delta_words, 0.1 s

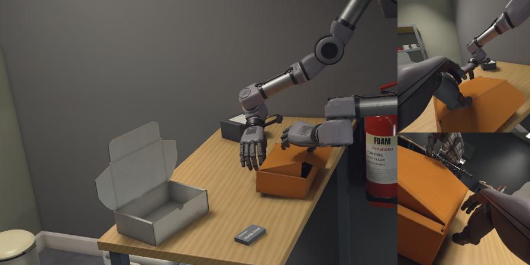R 126 774 1775, 5 92 -40, -29 -37 -89, 61, tips 15 9 125, 24 85 126, 5 85 125, -14 85 122, -36 85 109. L 246 667 1665, -1 76 65, 74 44 -51, 44, tips 13 -20 124, 23 -79 126, 5 -79 125, -14 -79 122, -35 -80 109. Base. Camera 1665, -4 34 94, 99 11 0

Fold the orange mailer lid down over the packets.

R right 0 close 1t500500500i500500500m500500500r500500500l500500500 L right 9 down 3 near 6 tipaway 4 ccw 3 tipleft 3 open 6t502507501i500500500m500500500r500500500l500500500
